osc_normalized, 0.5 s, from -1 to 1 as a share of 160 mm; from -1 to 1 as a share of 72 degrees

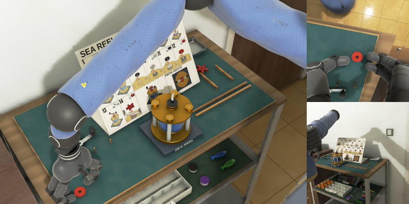R 644 315 28, 0 0 -100, 3 100 0, 42, tips 0 -33 158, 15 31 160, -15 31 160. Base. Camera 54 594 1039, 49 -49 -72, -70 -72 1

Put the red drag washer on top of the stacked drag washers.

[0.003, -0.009, -0.026, 0.000, 0.000, 0.000, 0.45, 0.000, 0.000, 0.000, 0.000, 0.000, 0.000, 0.000, 0.000, 0.000, 0.000, 0.000, 0.000]
